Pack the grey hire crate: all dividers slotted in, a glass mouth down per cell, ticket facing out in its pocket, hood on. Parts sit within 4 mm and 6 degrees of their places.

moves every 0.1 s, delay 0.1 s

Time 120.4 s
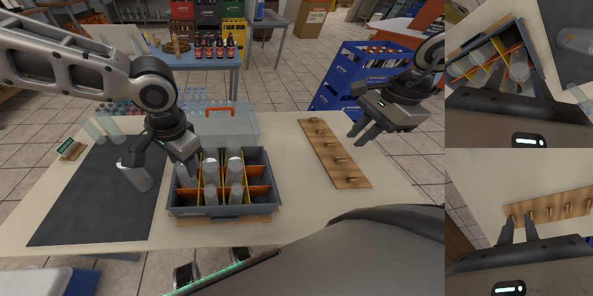C550 R588576319500600501495499600022e625525256 L474581302500600501421500561056e414497275 E481550

L500481500
L500490500e501493497
hold
hold
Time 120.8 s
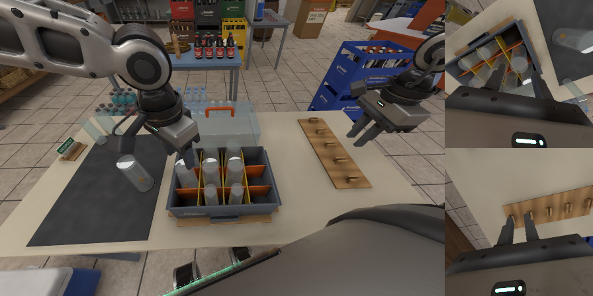C550 R588576319500600501495499600022e625525256 L474574302500600501421500561056e413493272 E481550

hold
L500500500
B501500495
B502500481
B504500464
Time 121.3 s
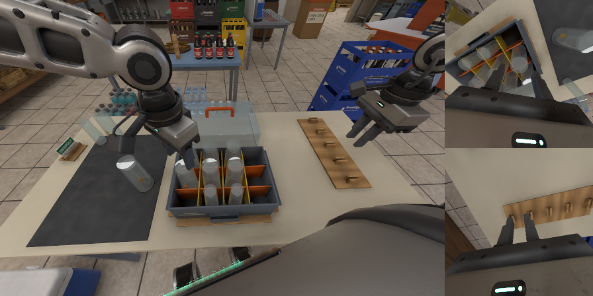C550 R588576319500600501495499600022e625525256 L474574302500600501421500561056e413493272 E481550

R501500499500501500500 L501500500 B506500450
B507499444
L501500501 B507499447
B506500458
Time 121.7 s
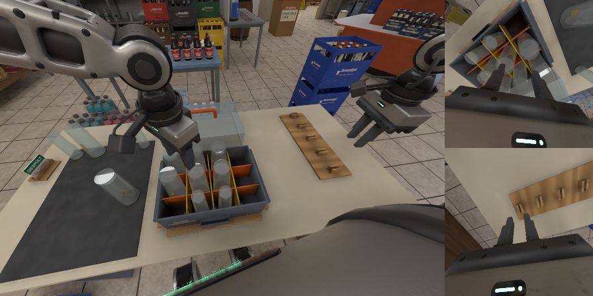C550 R589576319500600501496499600022e625525254 L474574302500600501421500561056e414493274 E481550

B503500475
R499500500 L498500499
R499500501
hold
